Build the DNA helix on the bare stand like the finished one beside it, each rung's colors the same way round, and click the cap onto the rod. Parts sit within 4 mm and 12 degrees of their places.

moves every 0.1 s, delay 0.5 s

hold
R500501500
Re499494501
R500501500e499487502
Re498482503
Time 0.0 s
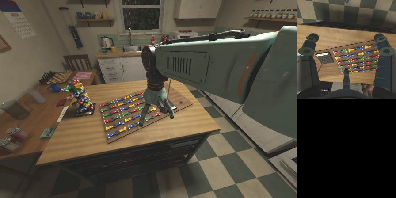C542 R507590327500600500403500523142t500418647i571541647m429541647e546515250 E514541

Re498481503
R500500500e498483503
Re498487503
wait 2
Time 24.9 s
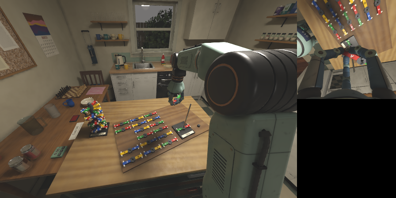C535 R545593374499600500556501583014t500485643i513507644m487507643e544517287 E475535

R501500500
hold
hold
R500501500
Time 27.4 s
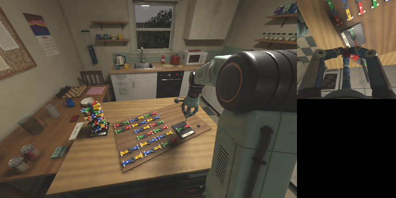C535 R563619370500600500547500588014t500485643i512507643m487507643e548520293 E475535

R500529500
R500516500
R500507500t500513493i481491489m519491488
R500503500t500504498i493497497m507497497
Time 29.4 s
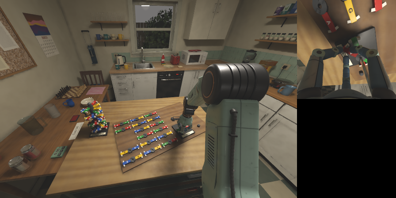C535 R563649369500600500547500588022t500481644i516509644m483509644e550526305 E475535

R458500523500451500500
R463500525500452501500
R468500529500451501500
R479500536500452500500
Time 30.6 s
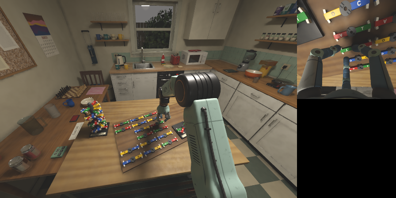C535 R526647397501600500402501520033t500475646i521513646m479512646e535542323 E475535

R500516504
R500508501
R500503500
hold
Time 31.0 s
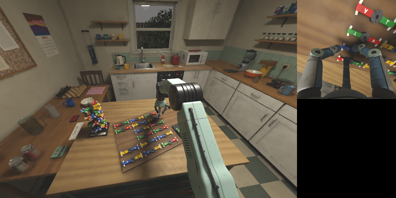C535 R524651413501600499407500463033t500475646i521513646m479512646e534556333 E475535

hold
R500502499
R499505499
R499510500500501499500
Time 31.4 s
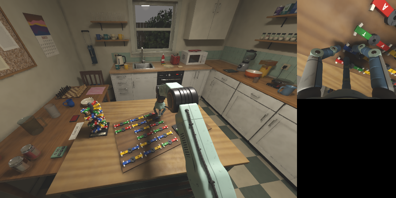C535 R524656415500600500410500457033t500475646i521513646m479512646e534559335 E475535

R499514500t500505500i496497500m504498500
R500512500t500504499i498498499m502499499
R500508500t500510496i488493494m512493494
Rt500504500i496498500m503498500
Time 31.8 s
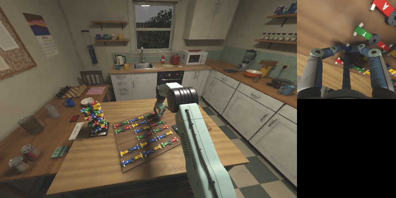C535 R524657415500600500410500457033t500475646i521513646m479512646e534559335 E475535

Ri499500502m501500502
Rt500499500i499500500m501500500
Rt500512494i484491491m516491491
R500496500t500522489i474485482m526485482
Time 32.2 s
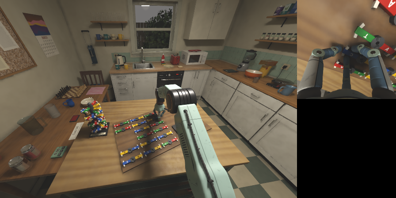C535 R524662414501600500409501458027t500479646i519511646m481510646e534561336 E475535

R500489500t500522488i473485481m527485481
R501473499
R502458496500503500500i474485481
R506447486500512501500
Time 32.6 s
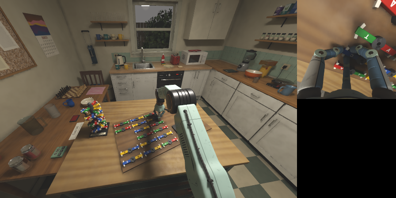C535 R524662415501600500409501458019t500483645i515509645m485508645e534561337 E475535

R511444474500522501500
R517442463499532500500
R522445457499539500500
R529447457499542500500
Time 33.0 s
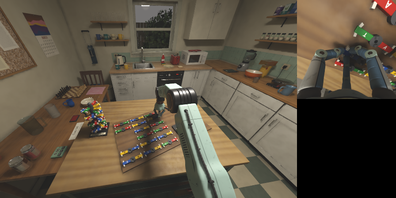C535 R524654414501600500409501459013t500486644i513508644m487507644e534555333 E475535

R535448459499543500500
R539450464499543500500
R543449466499544500500
R546454467499544500500
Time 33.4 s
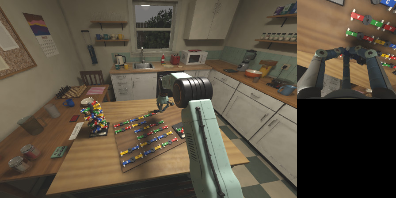C535 R529630403500600501400500494013t500486644i513508644m487507644e538536317 E475535

R548460466499547500500
R546474467500545500500
R540488471499539500500
R528496481499527499500
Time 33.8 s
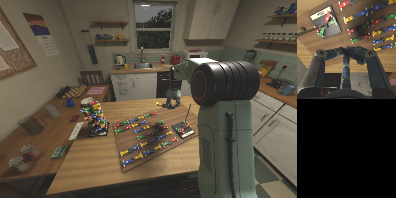C535 R545608386500600501416500555013t500486644i513508644m487507644e544523299 E475535

R515499490499515499500
R506501496
R502500499500502500500
R500500500
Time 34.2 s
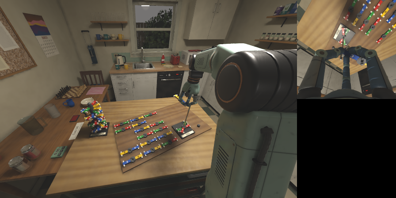C535 R564593372500600501467499595013t500486644i513508644m487507644e548517286 E475535

hold
hold
R500500501500499500500
R501501501
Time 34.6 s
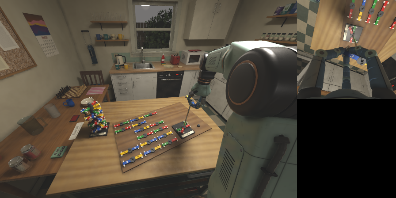C535 R571593368500600500487500599013t500486644i513508644m487507644e549516284 E475535

R501505500500499500500
R500509500
R500512500i474486481m527487481
R500513500
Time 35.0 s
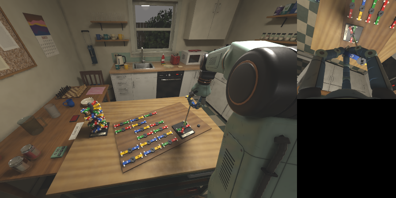C535 R571593368500600500487500599013t500486644i513508644m487507644e549516284 E475535

R500511500
R500506501
R500503500
hold
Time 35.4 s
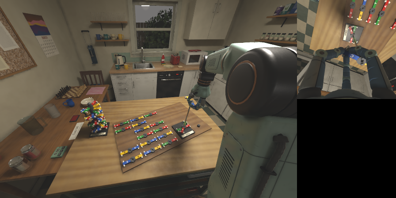C535 R571596368500600500486500599013t500486644i513508644m487507644e549516285 E475535

hold
hold
R500506501
R500515501
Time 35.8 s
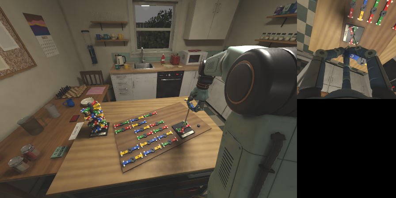C535 R571599368500600500486500599013t500486644i513508644m487507644e549517286 E475535

R500534501
R500550501
R500560501500499500500
R500562501
R500562501
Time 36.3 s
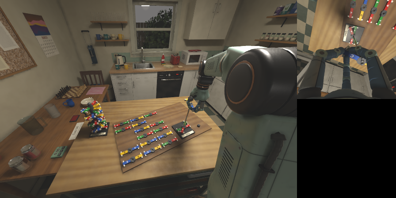C535 R571601368500600500486500599013t500486644i513508644m487507644e549517287 E475535

R500560501
R500552501
R500538501
R499522501
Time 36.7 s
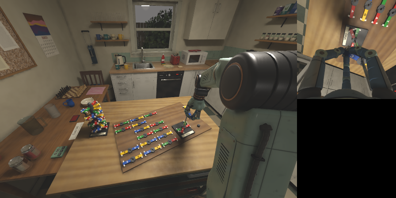C535 R571623368500600500486500599013t500486644i513508644m487507644e551521295 E475535

R499510501t500516491i479490487m521490487
R500503501t500506498i492496497m508496497
R500501501t500499500i501500500m499500500
R500499501t500497500i503501500m498502500
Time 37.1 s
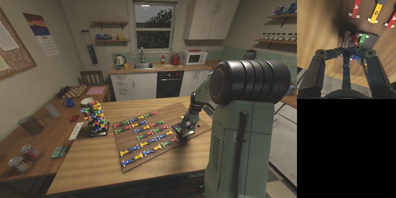C535 R571647368500600500486500599013t500486644i513507644m487507644e553527306 E475535

R500497501t500497499i503502500m497503500
hold
hold
Rt500498500i502502500m498501500
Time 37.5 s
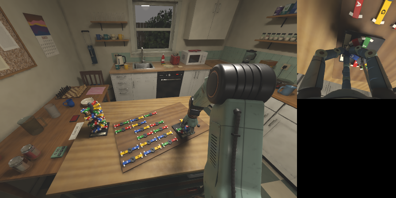C535 R571651368500600500486500599015t500484645i514508645m487507645e554528308 E475535

Rt500496501i503502501m497502501
R500499500t500496502i504502502m496502502
R500495500t500496502
R499490500i502501501
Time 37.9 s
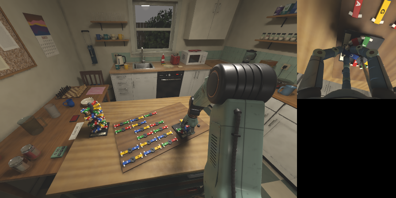C535 R571651368500600500486500599023t500481644i517509645m483510645e554528307 E475535

R499485498i501501500m499501500
R496483494500498500500i501501500
R486488486500491500500
R473496480499482500500m499500500
R457500485499474500500
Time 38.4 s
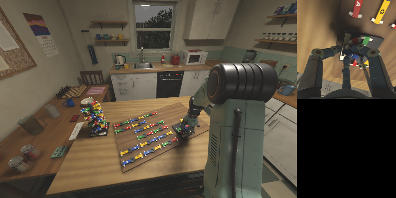C535 R571649368500600500486500599031t500476646i520511647m480512646e553527306 E475535

R445500495500468500500
R438500502500465500500
R438500507499464500500
R444500516499464500500
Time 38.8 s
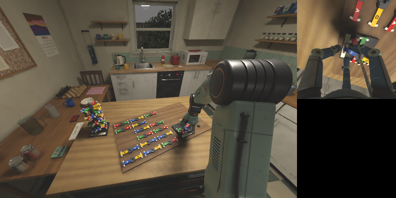C535 R567644364500600501476500597033t500475647i521512647m479513646e550523299 E475535

R448500527499464501500
R452501536500465501500
R453501542500464501500
R455500543500465501500
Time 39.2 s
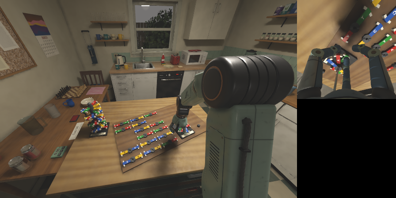C535 R543644362501600501434500575034t500475647i522512647m478512646e541522298 E475535

R454500543500464501500
R455502542500465501500
R458507540501467500500
R468519531501475500500
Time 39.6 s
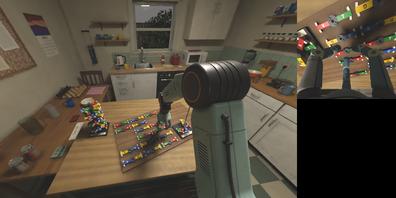C535 R521644374501600500405501531034t500475647i522512647m478512646e533529308 E475535

R478529521501483501500
R490527511501491501500
R498518504
R500509501
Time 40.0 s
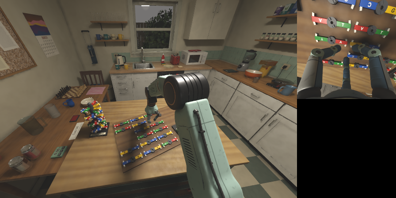C535 R501644392501600499402500478034t500475647i522512647m478512646e524543320 E475535

R501503500
hold
hold
R500503499
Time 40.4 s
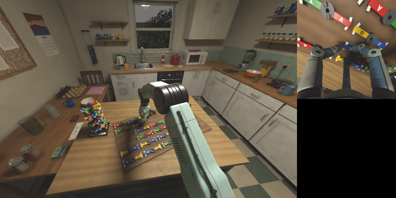C535 R493655400501600500410501457034t500475647i522512647m478512646e520552327 E475535

R500506499500501500500
R500511500
R500514500t500506500i495497500m505497500
R500512500t500504499i497498499m503499499
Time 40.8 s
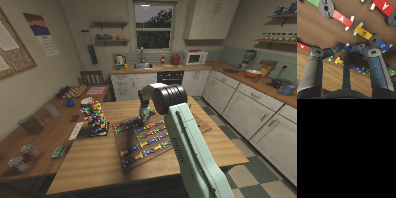C535 R493656400500600500410500457034t500475647i522512647m478512646e520552327 E475535

R500507500t500511496i487492494m513493494
R500503500t500505500i496498500m504498500
Rt500502502m501499502
Rt500502499i496498499m503498499
